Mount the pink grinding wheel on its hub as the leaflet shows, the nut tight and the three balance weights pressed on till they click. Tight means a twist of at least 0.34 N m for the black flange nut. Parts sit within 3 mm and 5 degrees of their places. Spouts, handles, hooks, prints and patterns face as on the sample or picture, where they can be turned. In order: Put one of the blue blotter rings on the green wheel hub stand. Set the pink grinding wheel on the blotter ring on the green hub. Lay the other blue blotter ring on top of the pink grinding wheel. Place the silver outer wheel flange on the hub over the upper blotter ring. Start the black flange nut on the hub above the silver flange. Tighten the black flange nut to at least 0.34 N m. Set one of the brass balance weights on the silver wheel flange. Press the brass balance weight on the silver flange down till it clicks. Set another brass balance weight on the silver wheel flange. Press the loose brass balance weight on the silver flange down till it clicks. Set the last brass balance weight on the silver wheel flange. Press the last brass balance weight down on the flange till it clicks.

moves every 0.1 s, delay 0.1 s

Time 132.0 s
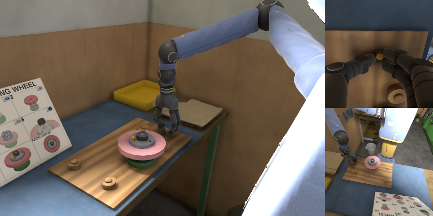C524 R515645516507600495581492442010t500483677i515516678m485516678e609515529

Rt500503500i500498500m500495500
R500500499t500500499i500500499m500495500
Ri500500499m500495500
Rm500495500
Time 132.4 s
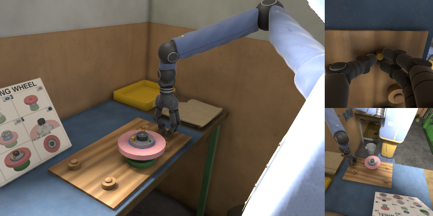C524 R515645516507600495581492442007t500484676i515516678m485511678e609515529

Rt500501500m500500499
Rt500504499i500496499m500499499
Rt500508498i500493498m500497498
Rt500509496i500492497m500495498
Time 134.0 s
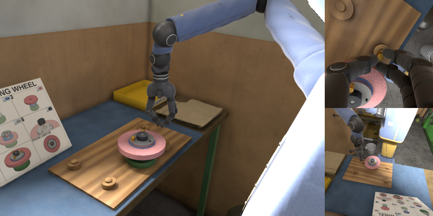C524 R507619487508600500600492495000t500488675i515516678m485504675e596495519

R486479453500479500500e474480484
R486484453500479500500e473484485
R487492455499479500500e471489486
R488501458499479500500
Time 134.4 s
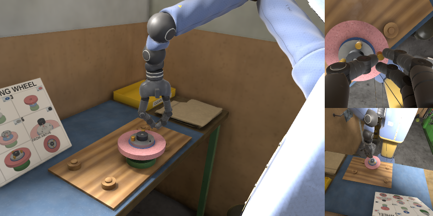C524 R501613469508600503597492522000t500488675i515516678m485504675e587488513

R492511471499482500500
R496515484499485500500
R499512494499490500500
R500507497499495500500
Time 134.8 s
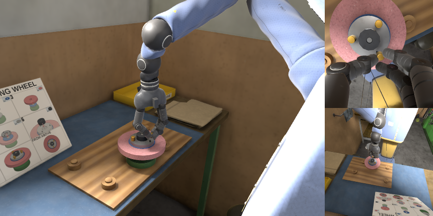C524 R498618459507600504588492547000t500488675i515516678m485504675e575488510

R500502498500498500500i500489496
hold
hold
hold
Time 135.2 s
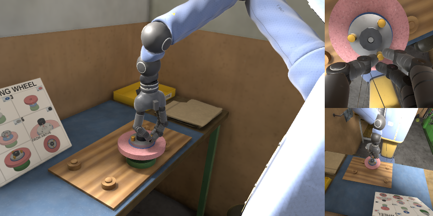C524 R498619458507600504587491549000t500487676i515516678m485504675e574488510

R499500498
R498502498
R498503498
R499503498
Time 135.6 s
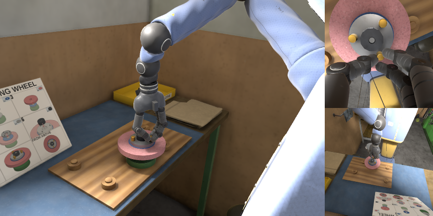C524 R498620458507600504587492549000t500487676i515516678m485504675e574489510

R500502498500501500500
R500501498500502500500
R500500498500502500500t500503499i500492497m500502501
Rt500501500i500494498m500503502
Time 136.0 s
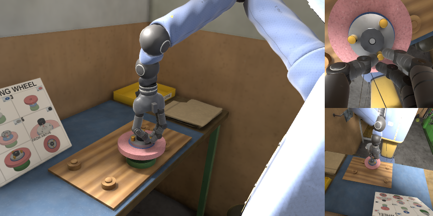C524 R498621458508600504588492547000t500487676i515516678m485504675e573490510

Rt500501500
hold
Ri500495499m500501500
Rt500501500i500498500m500500499
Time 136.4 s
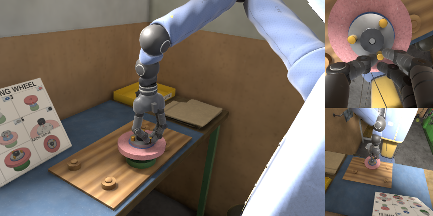C524 R498621458508600504588491547003t500486676i515516678m485507677e573490510

R500498498t500499500i500501500
Rt500498500i500502500m500502500
R500498498t500496500i500503500m500504501
Rt500496500i500504500m500505501
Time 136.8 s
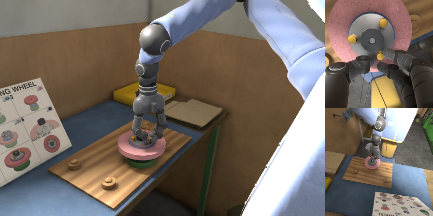C524 R498621458508600504588492547007t500484677i515518679m485508677e573490510

R500498499t500492500i500508499m500513501
Ri500505500m500512501
Ri500501500
R500498498i500499500
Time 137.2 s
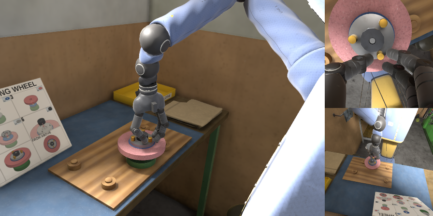C524 R497621458508600504588492547023t500477677i515524678m485520678e573489510

R500494498m500502500
R500490499
R502487500e509493499
R504487502e511493500
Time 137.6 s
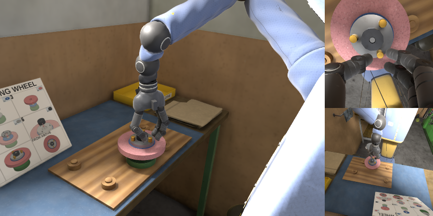C524 R498618458507600504588492547024t500476677i515523678m485522678e574488510

R508490505e516497505
R512495509e518501507
R511499509500500500500e516503507
R507502505
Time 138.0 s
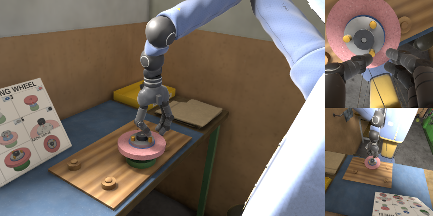C524 R502615462507600504588492547024t500476677i515523678m485522678e580486510

R503503501
R501504499
R500504498
R500504499
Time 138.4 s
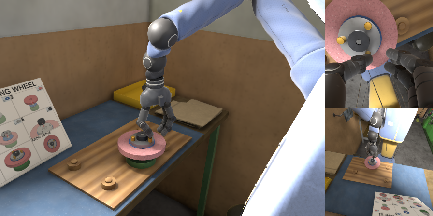C524 R503617463507600504588492547023t500477676i515523678m485522678e581488512

R501505499
R501506499t500498501
R501506499
Rt500496502
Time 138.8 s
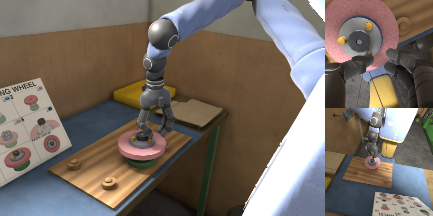C524 R502618463506600503588493547021t500479675i515523678m485522678e582488512

hold
Rt500495503
R502506499t500494503
R502509499
R501511499t500493503
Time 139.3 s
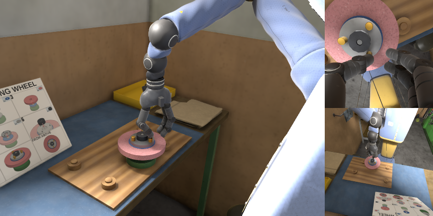C524 R502618463506600503588493547022t500478675i515523678m485522678e582488513

R502511499t500493504
Rt500491504
Rt500490505
hold
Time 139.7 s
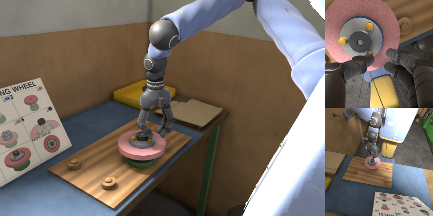C524 R502618463505600503588494547021t500480675i515523678m485522678e582489513

Rt500484505i500504500m500505500
R502508500t500473504i500513500m500513500
R502505500501500498500t500460502i500520500m500521500
R501495498t500455501i500519500m500519500
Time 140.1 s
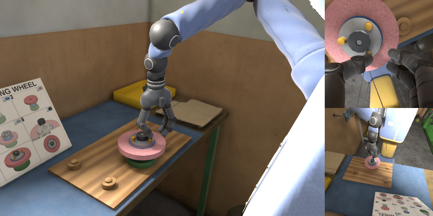C524 R503618463505600503588494547032t500476675i515530678m485530678e583489513

R499483497502500501500t500456500i500512500e505488494
R500467494505500506500t500494499e520480494
R504455491507500513500t500514500e537477495
R507453488508500518500t500518501e546479496
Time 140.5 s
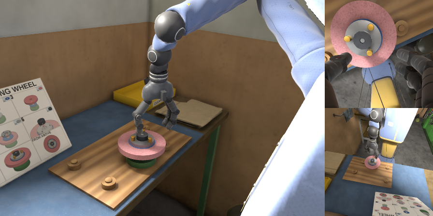C524 R502608462498600507588498547085t500437676i515545678m485545678e587484511

R506456488508499521500t500512500e548485497
R504467489508499521500e540492499
R502480488507499519500e528492497
R497495483504497511500e510473480
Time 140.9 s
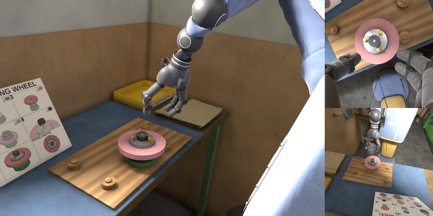C524 R504592458468593519585519549070t500453677i515545678m485545678e605476509

R495505482501496503500e498452458
R496507486500497499500e497442445
R500504495500499499500e503444440
R504499505500501500500e508448437
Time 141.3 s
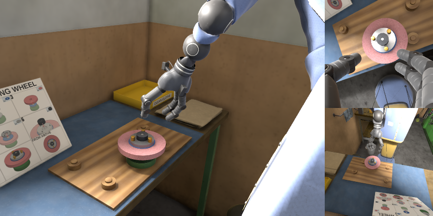C524 R502594452463591520582522553070t500453677i515545678m485545678e605456492

R506493513500503502500e511452433
R505491513500503502500e510466449
R502494505500502501500e506487479
Re502499499
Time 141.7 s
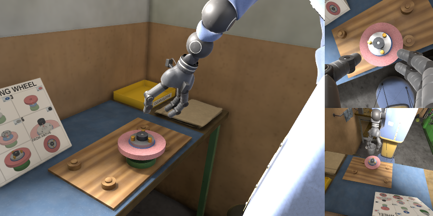C524 R504592457462590522583523550070t500453677i515545678m485545678e608436464

R499500500
hold
hold
hold
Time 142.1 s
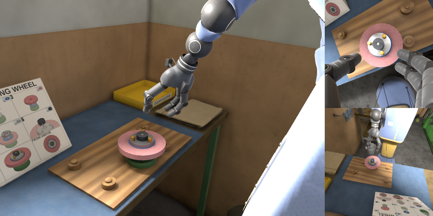C524 R504592457462590522584524550070t500453677i515545678m485545678e608435463

hold
hold
hold
hold
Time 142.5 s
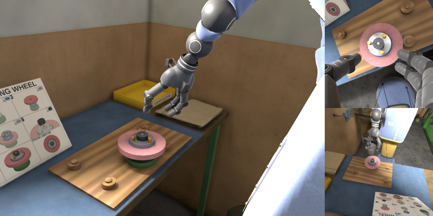C524 R504592457462590522584523550070t500453677i515545678m485545678e608435463

hold
hold
hold
hold
